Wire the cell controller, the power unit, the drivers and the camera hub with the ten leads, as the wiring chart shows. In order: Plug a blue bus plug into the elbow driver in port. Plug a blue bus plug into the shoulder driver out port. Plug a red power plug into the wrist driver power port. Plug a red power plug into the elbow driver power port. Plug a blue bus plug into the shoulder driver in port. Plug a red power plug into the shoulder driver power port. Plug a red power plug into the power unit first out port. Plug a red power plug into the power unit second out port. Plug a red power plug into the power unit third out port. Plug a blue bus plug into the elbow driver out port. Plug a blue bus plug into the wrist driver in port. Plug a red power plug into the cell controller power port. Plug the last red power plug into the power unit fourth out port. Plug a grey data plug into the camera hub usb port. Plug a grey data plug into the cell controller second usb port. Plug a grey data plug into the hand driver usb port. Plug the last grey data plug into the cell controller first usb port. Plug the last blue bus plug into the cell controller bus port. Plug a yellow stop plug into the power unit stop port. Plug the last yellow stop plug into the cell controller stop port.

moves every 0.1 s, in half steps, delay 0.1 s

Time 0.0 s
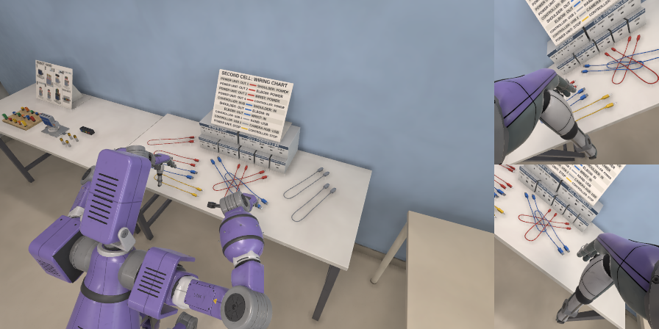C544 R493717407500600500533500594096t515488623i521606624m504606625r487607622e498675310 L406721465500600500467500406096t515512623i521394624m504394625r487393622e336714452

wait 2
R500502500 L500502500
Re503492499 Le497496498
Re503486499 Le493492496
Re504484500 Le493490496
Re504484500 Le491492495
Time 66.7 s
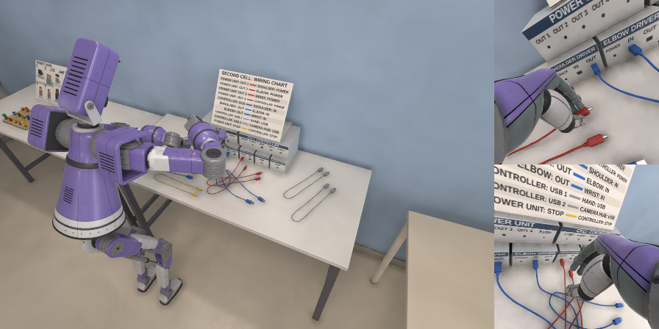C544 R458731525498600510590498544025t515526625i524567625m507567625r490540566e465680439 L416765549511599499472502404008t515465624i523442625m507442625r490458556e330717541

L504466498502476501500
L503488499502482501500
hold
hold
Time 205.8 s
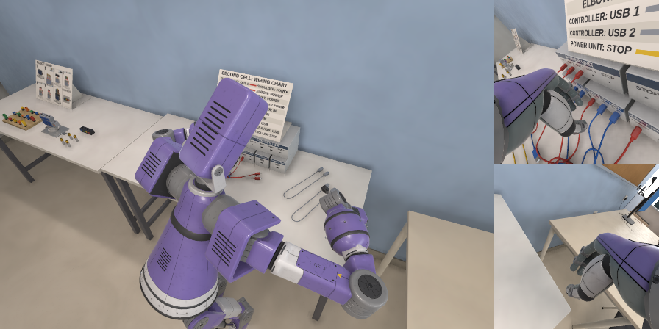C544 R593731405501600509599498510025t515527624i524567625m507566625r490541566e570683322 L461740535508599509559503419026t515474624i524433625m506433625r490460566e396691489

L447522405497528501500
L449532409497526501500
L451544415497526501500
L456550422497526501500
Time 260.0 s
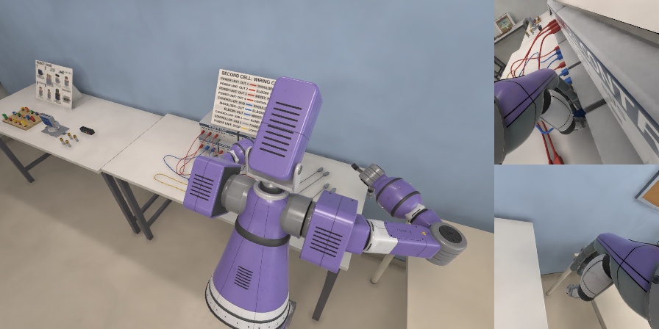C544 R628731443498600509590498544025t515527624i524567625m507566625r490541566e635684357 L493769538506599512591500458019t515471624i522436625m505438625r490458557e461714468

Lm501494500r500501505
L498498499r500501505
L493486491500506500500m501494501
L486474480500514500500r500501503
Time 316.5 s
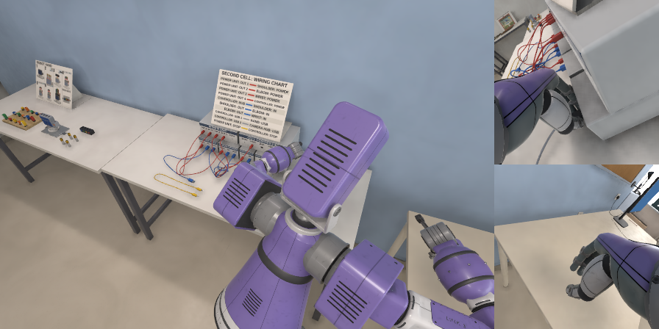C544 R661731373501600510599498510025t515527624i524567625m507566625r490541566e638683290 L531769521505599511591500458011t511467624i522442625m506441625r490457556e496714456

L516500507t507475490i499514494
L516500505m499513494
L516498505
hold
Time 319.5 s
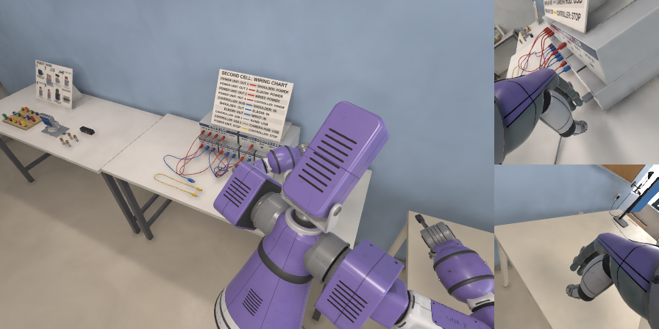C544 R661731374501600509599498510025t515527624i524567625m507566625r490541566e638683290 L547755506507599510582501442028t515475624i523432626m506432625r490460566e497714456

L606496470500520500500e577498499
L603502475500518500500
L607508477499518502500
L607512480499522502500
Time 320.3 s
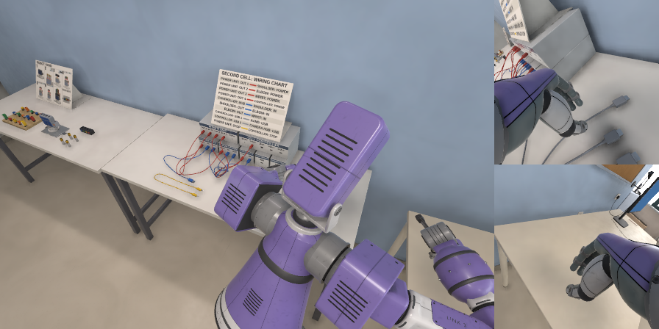C544 R661731374501600509599498510025t515527624i524567625m507566625r490541566e638683290 L585758498506599508563502422028t515475624i523432626m506432625r490460566e526713451

hold
hold
hold
B504502500
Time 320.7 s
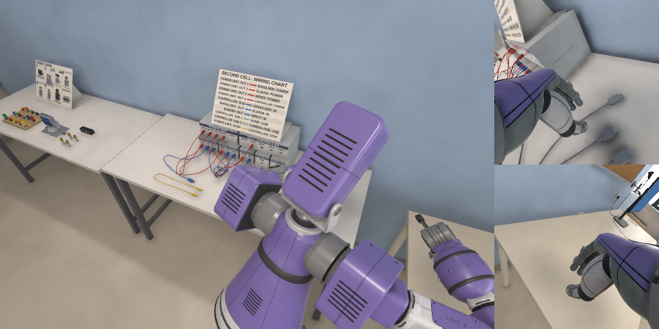C544 R661731374501600509599498510025t515527624i524567625m507566625r490541566e638683290 L586759498507599508561502421028t515475624i523432626m506432625r490460566e526713451

B516506501
B528510502
B534512503
B530510502
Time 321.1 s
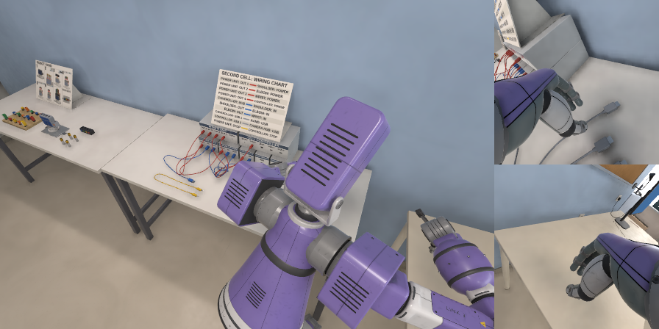C544 R666731384501600509599498510025t515527624i524567625m507566625r490541566e643683300 L589759508507599508562502422028t515475624i523432626m506432625r490460566e529713461

B516505501
hold
hold
hold
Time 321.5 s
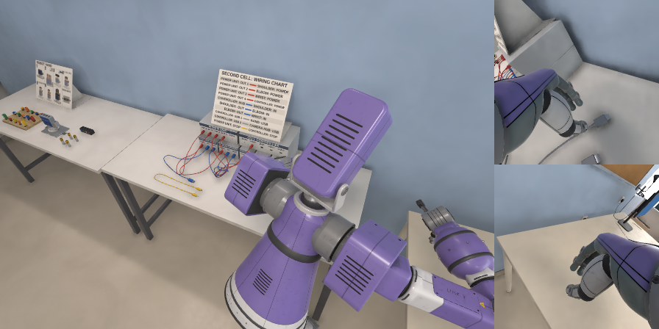C544 R668731387501600510599498511025t515527624i524567625m507566625r490541566e645683304 L591758511507599508562502422028t515475624i523432626m506432625r490460566e531713464

hold
hold
hold
hold
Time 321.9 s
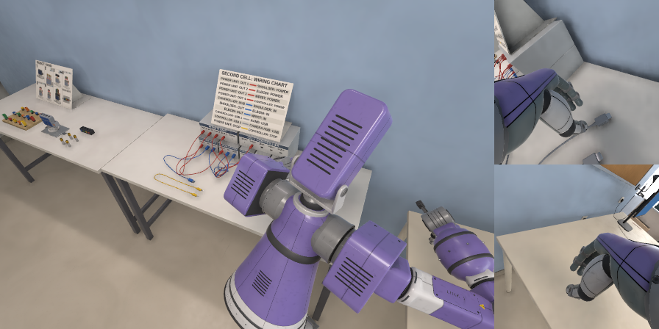C544 R668731387501600509599498511025t515527624i524567625m507566625r490541566e645683304 L591759511507599508562502422028t515475624i523432626m506432625r490460566e531713464

L513528513500496500500
L528560524500494500500
L525578520500494500500
L516576512
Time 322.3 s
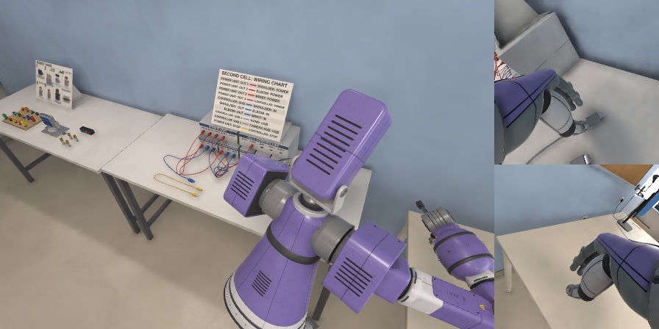C544 R668731388501600509599498511025t515527624i524567625m507566625r490541566e645683304 L595769515507599508565502424028t515475624i523432626m506432625r490460566e539713460

L506552506
L501520503
hold
hold
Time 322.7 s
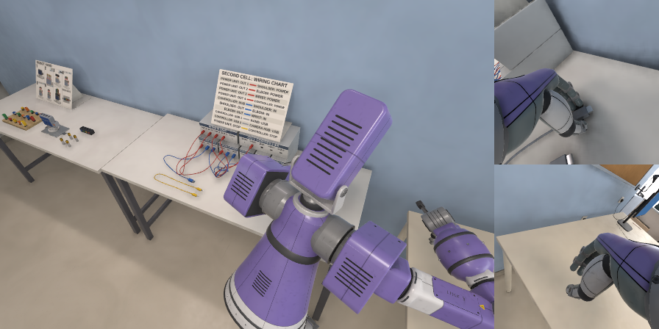C544 R668731388501600509599498511025t515527624i524567625m507566625r490541566e645683304 L596775515507599508565502424028t515475624i523432626m506433625r490460566e543713458

hold
Lt500494500i501506500m500505500
Lt500489500m500510500
Lt500492500i500507500m500505500
Li500506500m500505500
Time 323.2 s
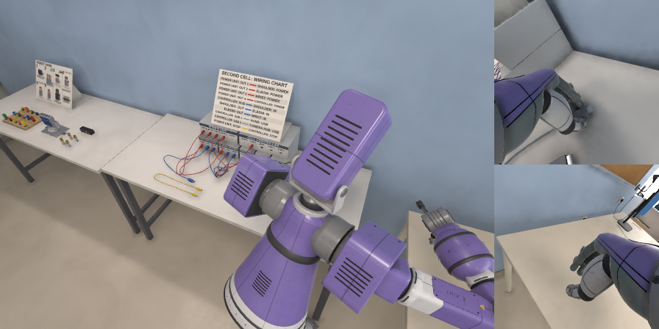C544 R668731387501600509599498511025t515527624i524567625m507566625r490541566e645683304 L595775515507599509565502424015t515468625i524437626m506439626r490460566e543713458

Lt500496499i499504499m500502499
Lt501488495i499506497m500506497r500500498
Lt502479492i498509496m500509495r500500497
hold
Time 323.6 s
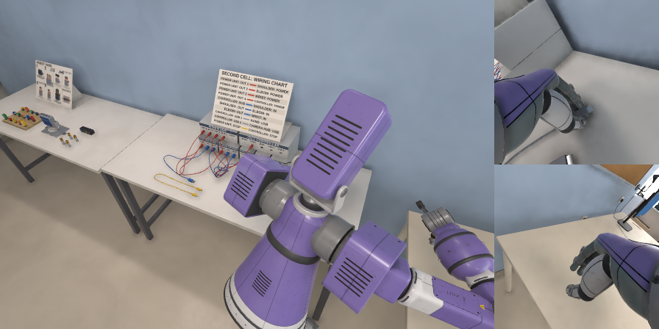C544 R668731387501600509599498511025t515527624i524567625m507566625r490541566e645683304 L596776515507599509565502424012t515467624i524439625m506440625r490459564e543713458

Lt502480493i498510497m499509496r500500497
Lr500500497
hold
Lr500500497
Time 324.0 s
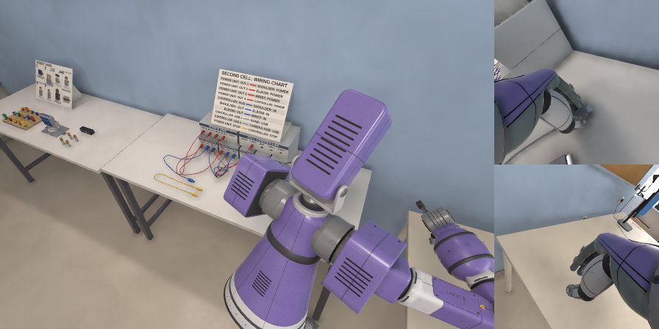C544 R668731387501600509599498511025t515527624i524567625m507566625r490541566e645683304 L596776515507599509565502424012t515466624i523439625m506440625r490459561e543713458

hold
hold
L498490499r500499498
L496478500
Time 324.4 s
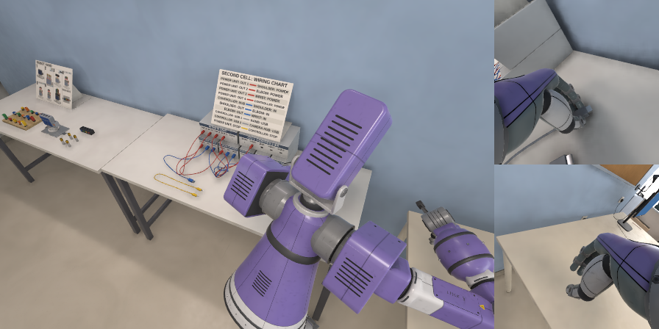C544 R668731387501600509599498511025t515527624i524567625m507566625r490541566e645683304 L596775515507599509565502424012t515466624i523439625m506440625r490459558e542714458

L484456500500496500500
L469436500500492500500r500499499
L450436505500490500500e446494533
L435448508499490502500
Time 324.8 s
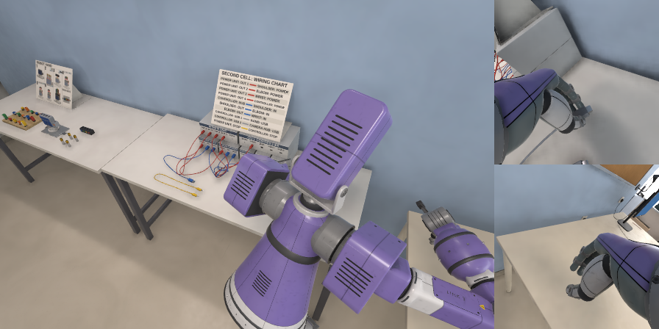C544 R668731387501600510599498511025t515527624i524567625m507566625r490541566e645683304 L589763516507599509568502427012t515466624i523439625m506440625r490458557e534713463

L425464513499488502500
L422476514500486500500
L435490512500486500500
L453502509499490502500
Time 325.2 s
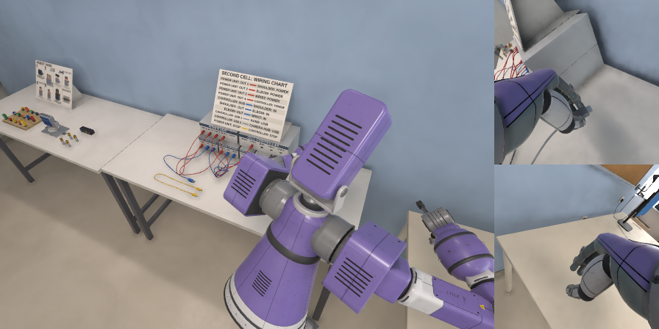C544 R668731388501600510599498511025t515527624i524567625m507566625r490541566e645683304 L574758518506599510575502434012t515466624i523439625m506440625r490458556e521714467

L475504506499494502500
hold
L500500500
hold
Lt501480492r499499499 B499500500
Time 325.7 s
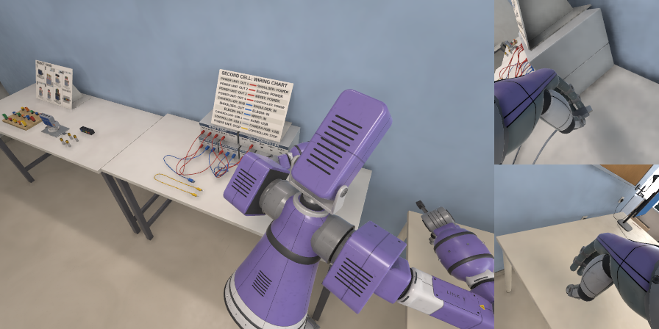C544 R668731387501600509599498511025t515527624i524567625m507566625r490541566e645683304 L571758519505599510577502436012t515466624i523439625m506440625r490458556e519714467

B491496500
B478491500
B469487500
B469487500
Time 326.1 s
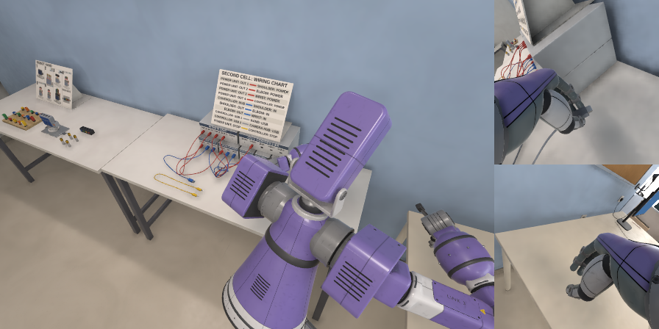C544 R665731380501600509599498511025t515527624i524567625m507566625r490541566e641683297 L568759512505599510576502436012t514466624i523439625m506440625r489457556e516714460

B479491500
hold
hold
hold
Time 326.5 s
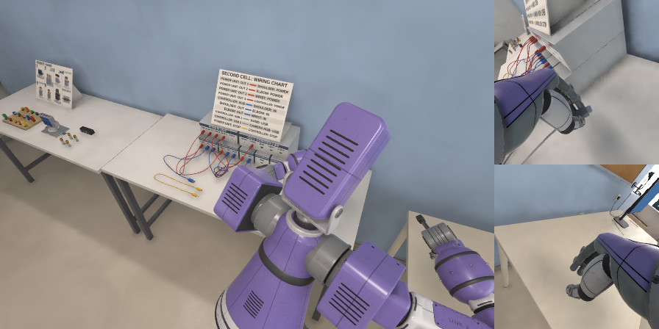C544 R662731375501600510599498511025t515527624i524567625m507566625r490541566e639683291 L566759506505599510576503436012t514466624i523439625m506440625r489457556e514714454

L498500499
hold
hold
hold
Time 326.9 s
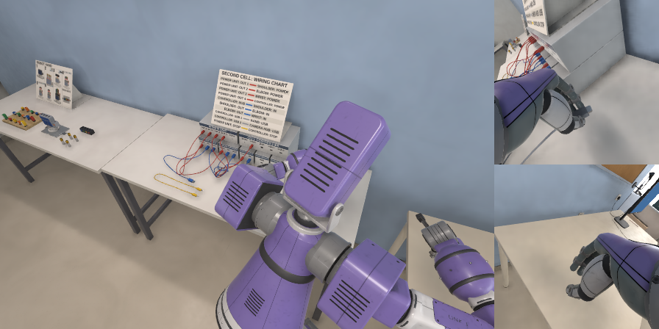C544 R662731375501600510599498511025t515527624i524567625m507566625r490541566e639683291 L566759506505599510576503436012t514466624i523439625m506440625r489457556e514714454

L493496500500498500500
L481486500500494500500
L459472503500490500500
L437460504500486500500t501481493i499510496e445474523
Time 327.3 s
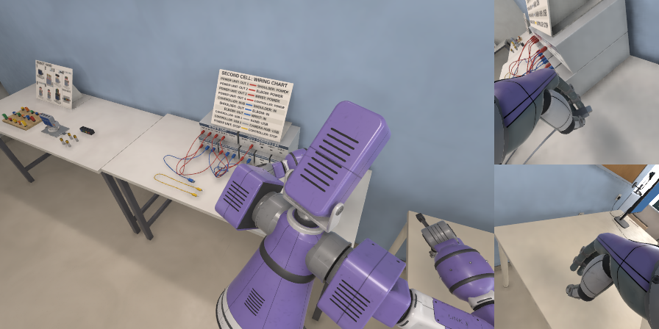C544 R662731375501600509599498511025t515527624i524567625m507566625r490541566e639683291 L561756506505599510579503439012t514466624i523439625m506440625r489457556e510714455

L424454506500486500500e425444539
L420454506498488499500e420426541
L417460506497488501500e423434528
L418466509497486501500e430448516
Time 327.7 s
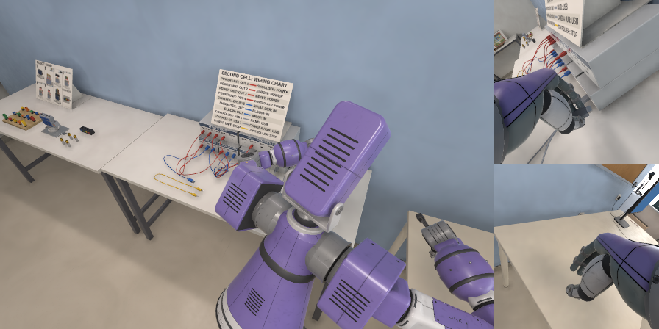C544 R662731375501600510599498511025t515527624i524567625m507566625r490541566e639683291 L545746508504599511584502446011t514466624i524440625m506440625r489457556e494701462

L417480514497484501500e436464506
L422494518498484499500
L446516517500488500500
L476530513499492502500
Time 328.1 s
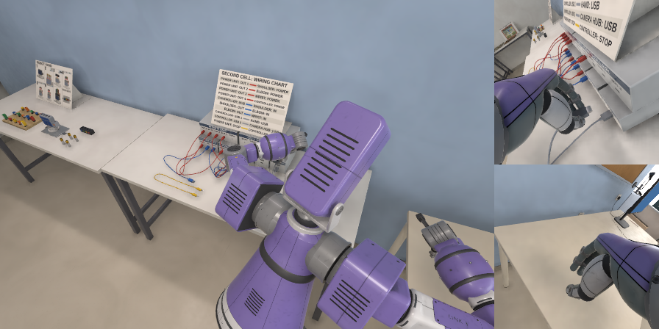C544 R662731375501600510599498511025t515527624i524567625m507566625r490541566e639683291 L529745511504599511590502455011t514466624i524440625m506440625r489457556e483696462

L495524509
L501508503500498500500
hold
hold
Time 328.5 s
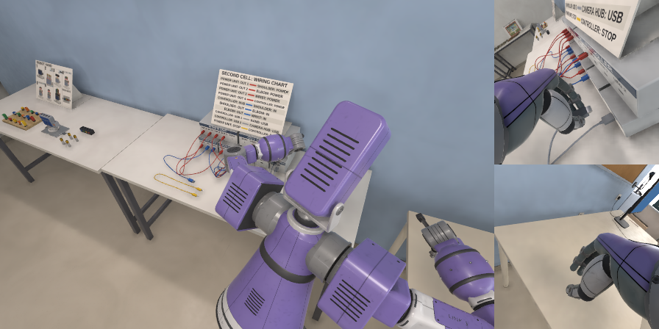C544 R662731375501600509599498511025t515527624i524567625m507566625r490541566e639683291 L529748512503599511590502457011t514466624i524440625m506440625r489457556e483697462

L511500525501500498500
L522500548
L525500552499502497500
L521500543502502497500
